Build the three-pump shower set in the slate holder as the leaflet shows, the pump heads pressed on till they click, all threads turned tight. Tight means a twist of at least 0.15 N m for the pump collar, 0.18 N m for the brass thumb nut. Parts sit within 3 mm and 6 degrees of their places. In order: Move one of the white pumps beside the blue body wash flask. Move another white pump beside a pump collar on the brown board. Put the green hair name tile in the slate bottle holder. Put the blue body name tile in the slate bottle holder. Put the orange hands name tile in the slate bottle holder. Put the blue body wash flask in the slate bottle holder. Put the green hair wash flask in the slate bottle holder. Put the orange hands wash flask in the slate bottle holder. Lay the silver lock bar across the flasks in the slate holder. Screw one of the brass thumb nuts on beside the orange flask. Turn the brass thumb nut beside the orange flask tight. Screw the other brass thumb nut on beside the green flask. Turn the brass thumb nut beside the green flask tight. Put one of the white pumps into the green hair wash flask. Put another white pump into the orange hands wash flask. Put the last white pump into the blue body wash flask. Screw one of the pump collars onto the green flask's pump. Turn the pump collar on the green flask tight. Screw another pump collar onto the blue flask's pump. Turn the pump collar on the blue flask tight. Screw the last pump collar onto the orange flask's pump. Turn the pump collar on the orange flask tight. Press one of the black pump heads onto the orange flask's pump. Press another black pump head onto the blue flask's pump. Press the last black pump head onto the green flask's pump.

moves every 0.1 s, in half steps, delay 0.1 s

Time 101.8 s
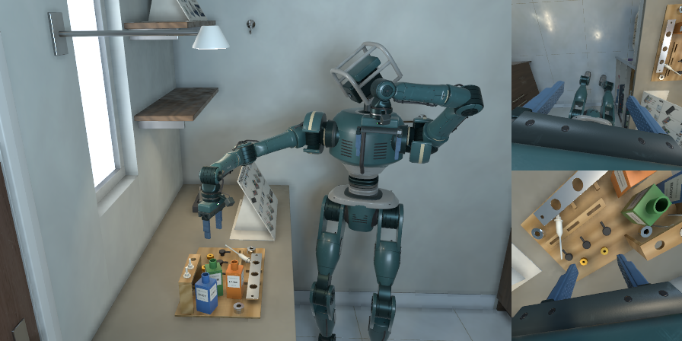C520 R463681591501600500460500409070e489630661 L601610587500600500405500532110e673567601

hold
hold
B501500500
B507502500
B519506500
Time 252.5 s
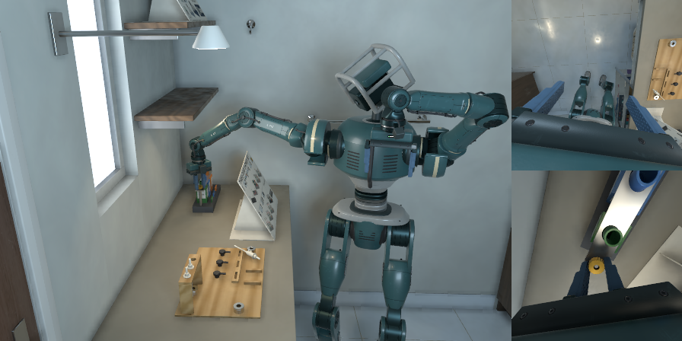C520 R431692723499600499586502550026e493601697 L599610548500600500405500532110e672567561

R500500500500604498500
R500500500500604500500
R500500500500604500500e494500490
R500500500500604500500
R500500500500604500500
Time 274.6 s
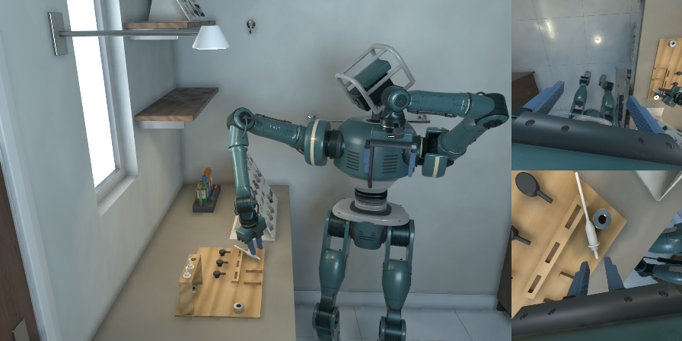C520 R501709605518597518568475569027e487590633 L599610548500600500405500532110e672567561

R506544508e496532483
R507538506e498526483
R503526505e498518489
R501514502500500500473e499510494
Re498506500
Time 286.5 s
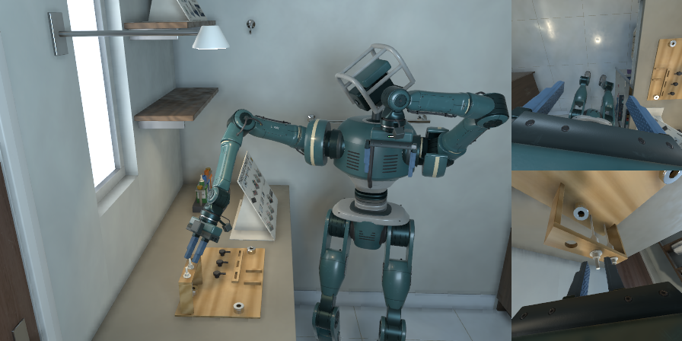C520 R449685550460580454576500435027e488592630 L599610548500600500405500532110e672567561

hold
hold
hold
hold
hold
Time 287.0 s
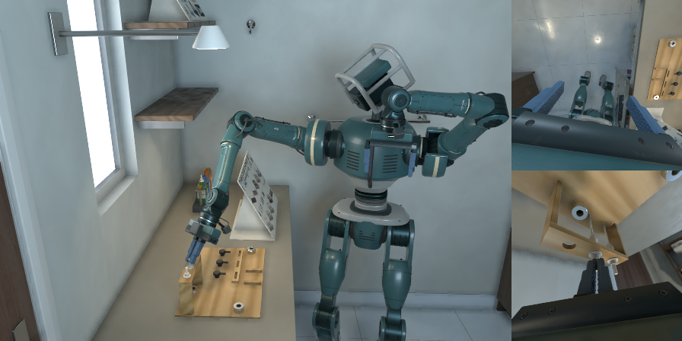C520 R448686550461579453576499435005e488593629 L599610548500600500405500532110e672567561

R500496500
R500488500
R500472502
R500452500
R500432500
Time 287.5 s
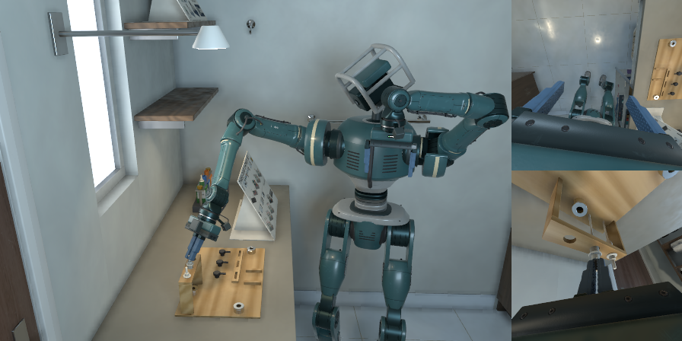C520 R448681550461579453576499435005e488591630 L599610548500600500405500532110e672567561

R500416500
R499408506500504500500
R494408515500510500500
R487418538500522500500
R475438568500538498500e511466548
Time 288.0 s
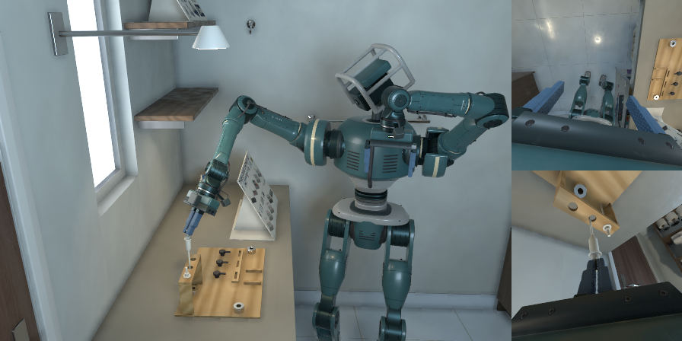C520 R448658552458579455572499431005e490581639 L599610548500600500405500532110e672567561

R465458594502554499500e513468546
R459470611502564500500e515468541
R456478623500570500500e516468535
R457488627500572500500
R459496628502572500500
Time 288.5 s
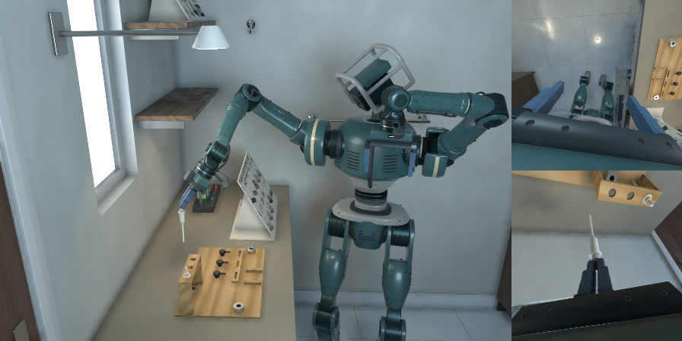C520 R438649580443580482527498404005e493572652 L599610548500600500405500532110e672567561

R462500623502570500500
R469500602502558500500
R479500571502540500500
R486500540500524500500
R494500517
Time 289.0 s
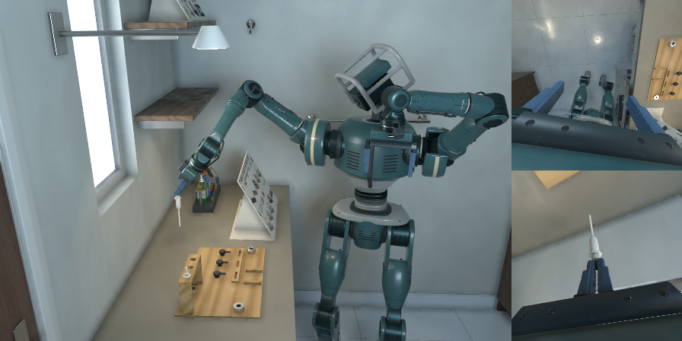C520 R430648606442580513477499403005e495570656 L599610548500600500405500532110e672567561

hold
hold
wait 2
B499500500
B493501500
B483504500
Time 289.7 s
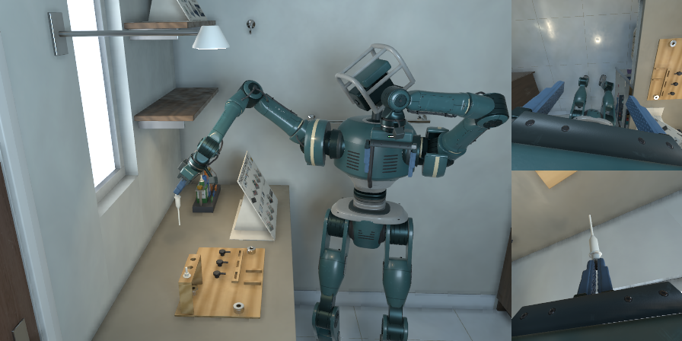C520 R430649607442580514475499403005e495570657 L599610548500600500405500532110e672567561

B472507500
B461510500
B451512500
B444513500
B439514501
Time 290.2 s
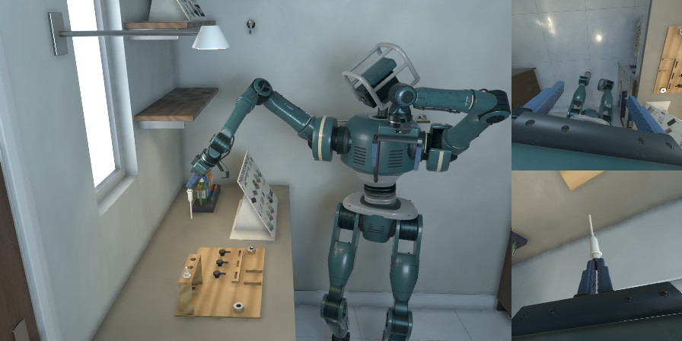C520 R440649624442580514475499403005e504570671 L610610565501600500405500532110e681567575

B437515501
B436515500
B438515500
B443514500
B449512500
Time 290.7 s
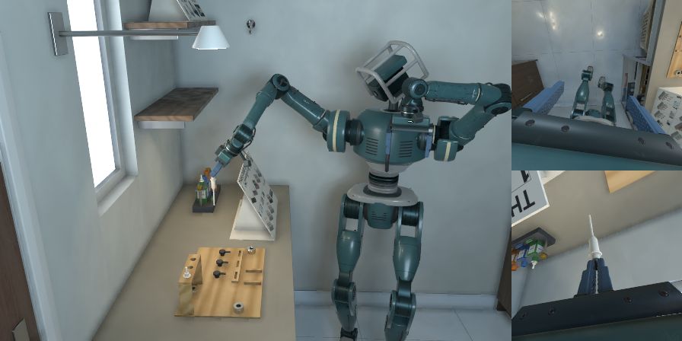C520 R459648654442580513475499403005e522570701 L628610595500600500405500532110e699567605

B457510500
B468508500
B479505500
B490502500
hold
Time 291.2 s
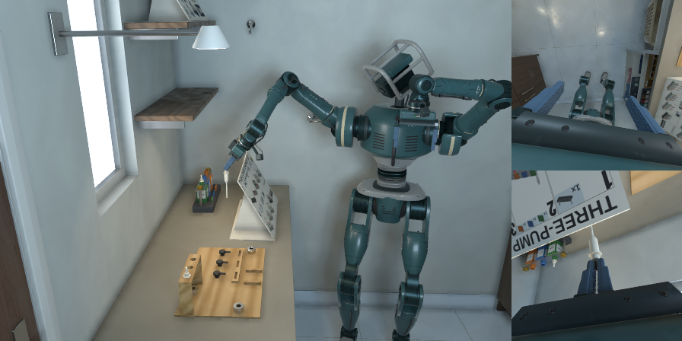C520 R469648670442580513475498403005e533570719 L638610611500600500405500532110e710567623

hold
hold
hold
hold
hold
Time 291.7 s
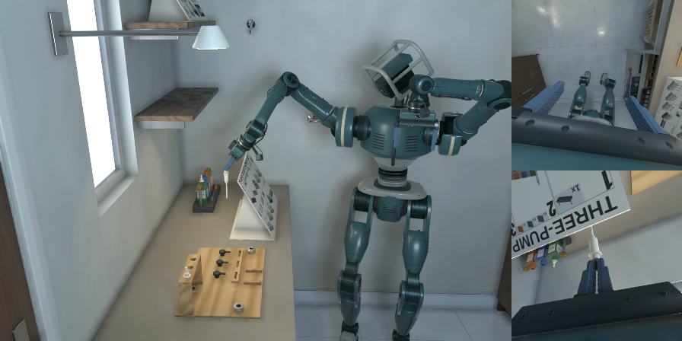C520 R468648670442580514475499403005e534570719 L638610611500600500405500532110e710567624

hold
R493500519
R485500544
R473502578
R464502605
R461504620
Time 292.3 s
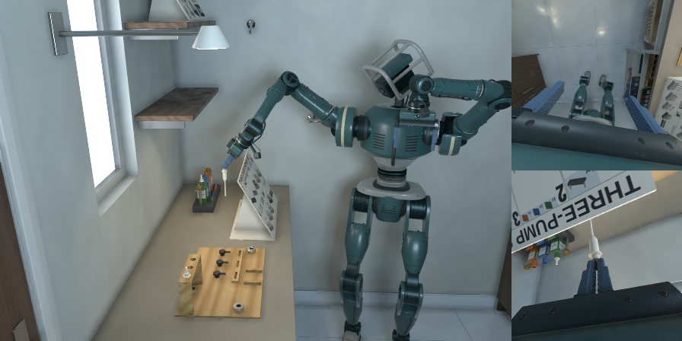C520 R465649679442580514475499403005e534570727 L638610611500600500405500532110e710567624

R459504628502500500500
R457504627
R456502629
R457502627
R457502627
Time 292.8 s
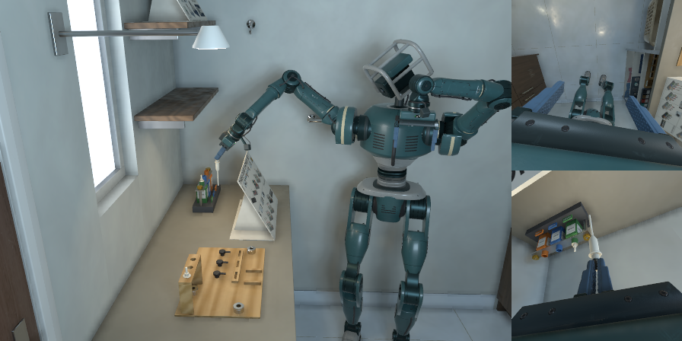C520 R454650713442580513476499403005e539571745 L638610611500600500405500532110e710567624

R456502629
R456502629
R457502627
R457502627
R458502624502500500500
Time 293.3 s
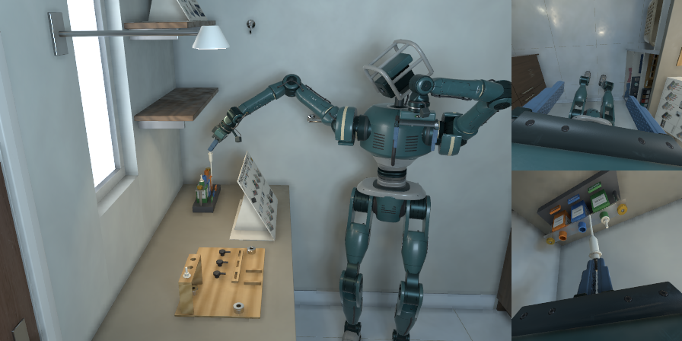C520 R442651748442580513475498403005e541578758 L638610611500600500405500532110e710567624

R460502614
R471502588
R480502557
R491500527
hold
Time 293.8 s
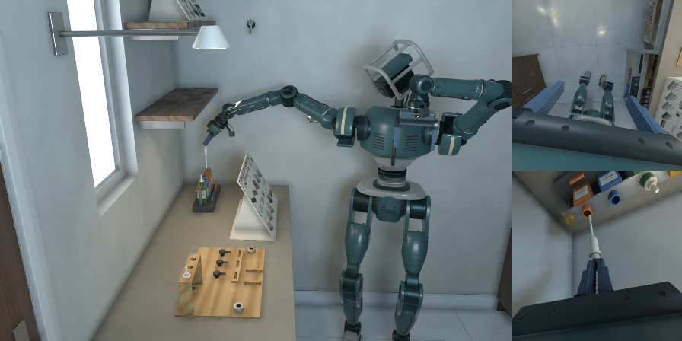C520 R433651774441580514476499403005e538592765 L638610611500600500405500532110e710567624

R500498500
hold
R500500500
R500506500
R500512500
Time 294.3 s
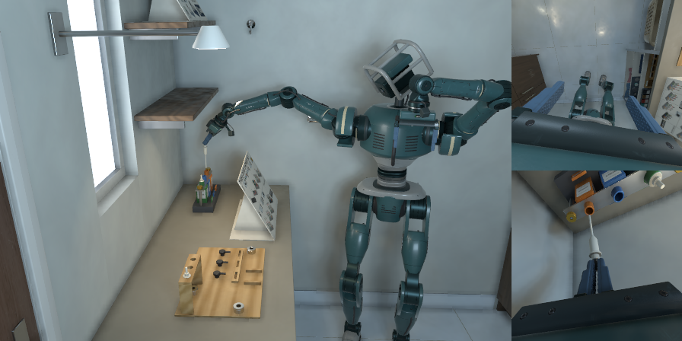C520 R432651775441580514475499403005e538592765 L638610611500600500405500532110e710567624

R500526498
R500538498502502500500
R500552500
R500560500
R500562500
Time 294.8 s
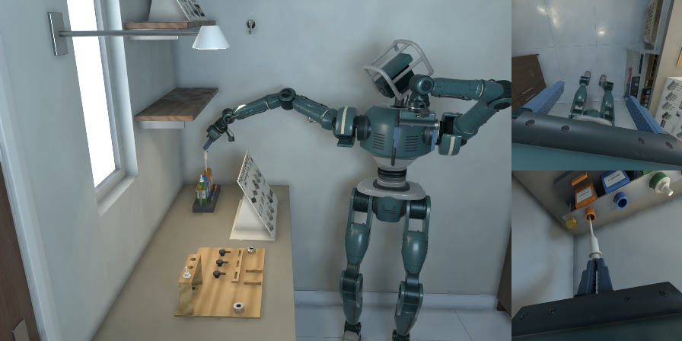C520 R433660775441580515475500403005e537594764 L638610611500600500405500532110e710567624

R500558500
R500550500
R500542500
R500536500
R500532500
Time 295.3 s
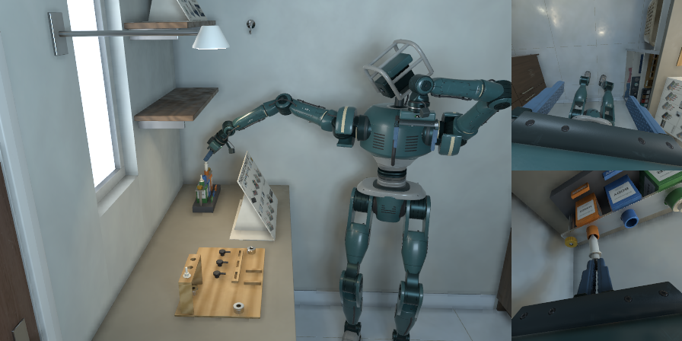C520 R432674775441579515474500403005e533601762 L638610611500600500405500532110e710567624

R500530500
R500528500
R500522500
R500514502
hold
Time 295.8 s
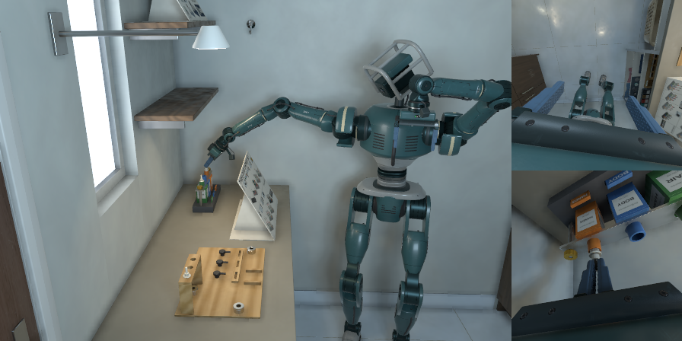C520 R432682775441579515474500403005e531604761 L638610611500600500405500532110e710567624

hold
hold
R500500500500500500513
hold
hold
R500500500
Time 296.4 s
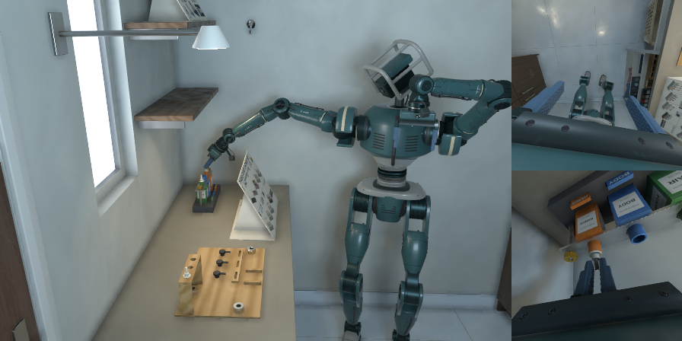C520 R432683775441580515474500403016e531605761 L638610611500600500405500532110e710567624

R502496500500500500508
R504488499
R508472492500498500500
R510454478500494500500
R505438456500488500500
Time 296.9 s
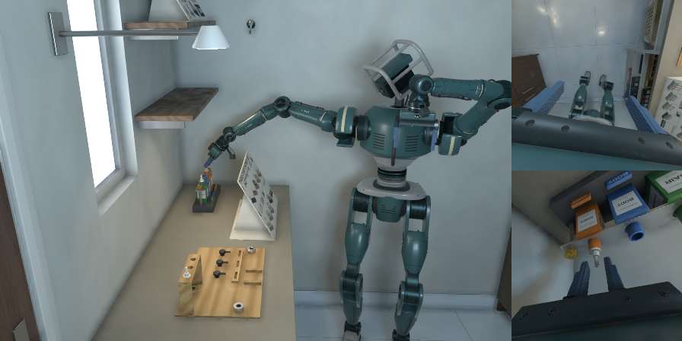C520 R433680774441580515475500403026e532602762 L638610611500600500405500532110e710567624

R497426429500482500500
R489420409500476498500
R485416400499474498500
R486420396498472500500
R491426393498470501500e497496495
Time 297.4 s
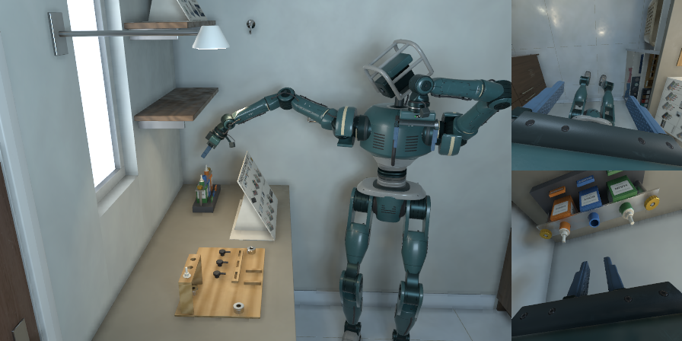C520 R432660755440580505492500400026e536593762 L638610611500600500405500532110e710567624

R499444385500468500500
R511468377500468500500
R522488374498466500500
R533498374498464501500
R546504377498464501500
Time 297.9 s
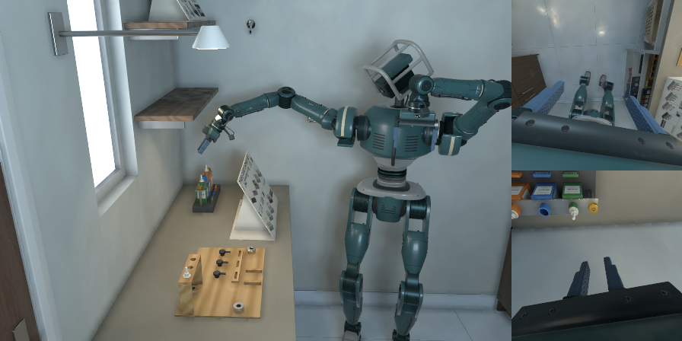C520 R434647723441580487522500402026e534591759 L638610611500600500405500532110e710567624

R560510381500464500500
R569512385500464500500
R572514390498464500500
R563512408498470500500
R545508435498480500500
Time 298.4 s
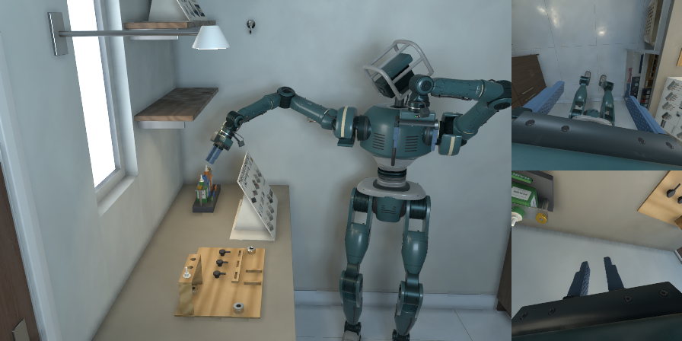C520 R450649691448579468552500415026e533591757 L638610611500600500405500532110e710567624

R525504463498488500500
R510502486
hold
R500500500
hold
B503500500
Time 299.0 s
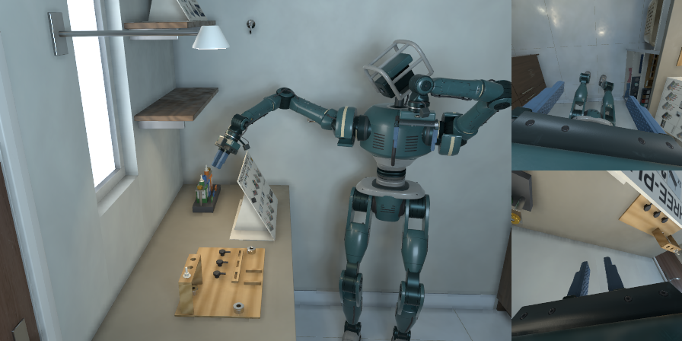C520 R456651682452579462561499421026e532592756 L638610611500600500405500532110e710567624

B509501500
B519503500
B530505500
B539507501
B547509501
